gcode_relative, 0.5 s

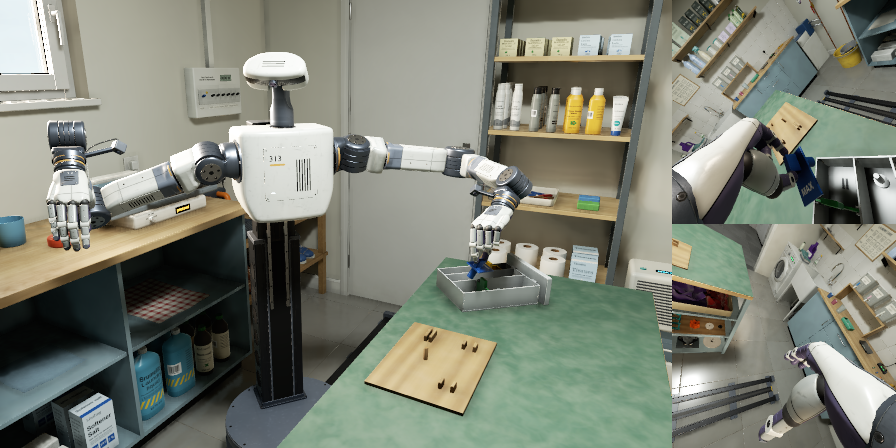R 378 -528 270, 0 0 -100, 100 0 0, 96, tips 15 -12 123, 21 106 124, 4 106 125, -13 107 122, -28 104 102. L 536 374 148, 17 -16 -97, -35 91 -21, 15, tips 15 -26 125, 15 -66 126, 7 -45 63, -10 -43 56, -22 -41 51. Base. Camera 1493 -397 600, -89 35 -30, 37 93 0

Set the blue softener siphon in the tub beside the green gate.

T2 G91 G1 X-67.1 Y0.5 Z-0.2 A12.3 B-13.4 C-20.0 S0.3
